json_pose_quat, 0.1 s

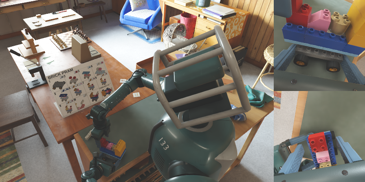R 410 -242 127, 1 0 -100, -34 -94 0, 71. L 368 -193 39, -31 -85 -44, -94 34 1, 95. Base. Camera 169 450 1055, 6 -77 -64, -100 -7 -1
{"right": {"position": [0.410, -0.242, 0.127], "rotation": [0.002, -0.985, 0.174, -0.003], "gripper": 0.071}, "left": {"position": [0.368, -0.193, 0.039], "rotation": [0.437, 0.488, -0.693, 0.302], "gripper": 0.095}, "base": [0.000, 0.000, 0.000]}

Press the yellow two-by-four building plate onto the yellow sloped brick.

{"right": {"position": [0.411, -0.242, 0.127], "gripper": 0.075}, "left": {"position": [0.369, -0.192, 0.035], "rotation": [0.434, 0.491, -0.694, 0.300], "gripper": 0.083}}
